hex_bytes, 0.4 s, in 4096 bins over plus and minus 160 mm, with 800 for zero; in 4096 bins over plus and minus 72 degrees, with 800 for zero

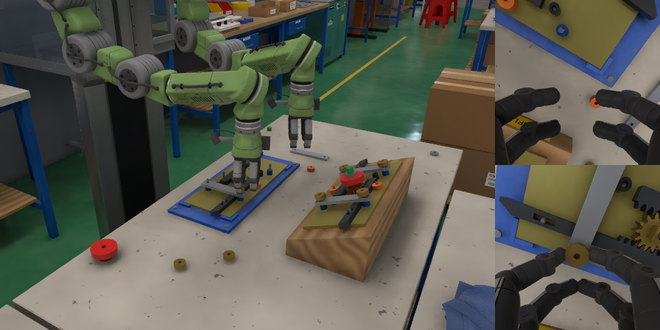R 2 537 945, 0 100 0, 14 0 99, 20, tips 19 -18 146, 18 18 146, -18 6 142, -18 -6 142. L 143 498 1107, 0 100 0, 2 0 100, 32, tips 18 24 130, 18 -24 130, -18 -25 130, -18 24 130. Base. Camera 598, 0 45 89, 100 0 0

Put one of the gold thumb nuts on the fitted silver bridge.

7FD7FB81A800800800C7280073E8378008FA847800884825800772825800800800800800800BE8800800800800800800800800800800800800800800800
